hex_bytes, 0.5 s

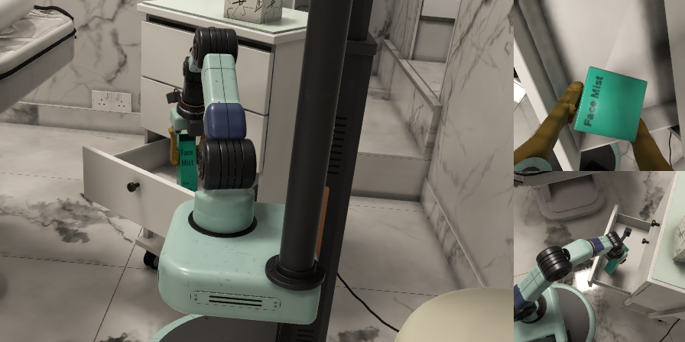R -115 548 1281, -8 98 19, 93 0 38, 39. Camera 1026, 4 41 91, 100 -9 0

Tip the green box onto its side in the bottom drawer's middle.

7FB84781681671D742A37
